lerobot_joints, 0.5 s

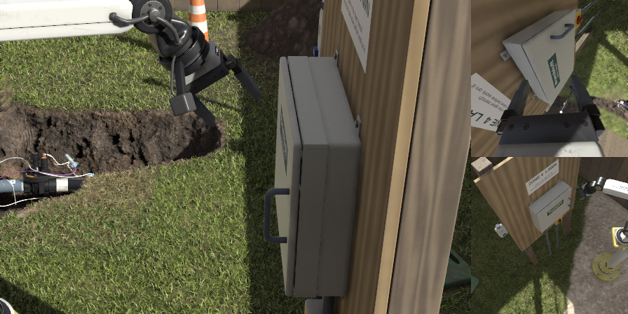R joints 24 -15 109 -4 49 114, 475 -170 1328, 53 -29 -80, -53 63 -57, 68. Camera -238 -868 1822, 62 60 -50, 70 -72 1
{"j1.pos": 23.5, "j2.pos": -15.0, "j3.pos": 108.8, "j4.pos": -4.2, "j5.pos": 49.4, "j6.pos": 114.1, "grip.pos": 100}

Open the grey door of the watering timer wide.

{"j1.pos": 21.1, "j2.pos": -14.1, "j3.pos": 119.0, "j4.pos": -14.1, "j5.pos": 39.7, "j6.pos": 81.0, "grip.pos": 53}
